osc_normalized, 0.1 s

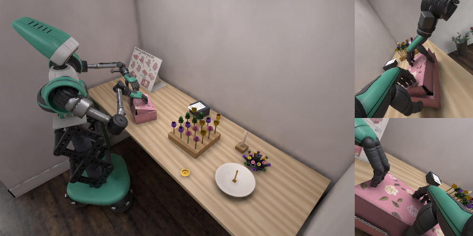R 438 23 108, 12 5 -99, 99 -1 12, 96, tips 15 -19 120, 22 90 126, 5 98 128, -12 90 120, -28 93 108. L 416 174 127, -6 -27 -96, -48 85 -22, 51, tips 15 -14 124, 21 -80 125, 4 -79 125, -12 -80 122, -28 -82 109. Base. Camera 212 -1274 1026, 29 71 -64, 92 -38 -1

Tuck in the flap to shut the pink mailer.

[-0.003, 0.003, 0.002, 0.000, 0.000, 0.000, -0.71, 0.000, 0.000, 0.000, 0.000, 0.000, 0.000, 0.000, 0.000, 0.000, 0.000, 0.000, 0.000, 0.000, 0.000, 0.000, -0.002, -0.001, -0.004, 0.000, 0.000, 0.000, -0.02, 0.000, 0.000, 0.000, 0.000, 0.000, 0.000, 0.000, 0.000, 0.000, 0.000, 0.000, 0.000, 0.000, 0.000, 0.000, 0.000, 0.000, 0.000]
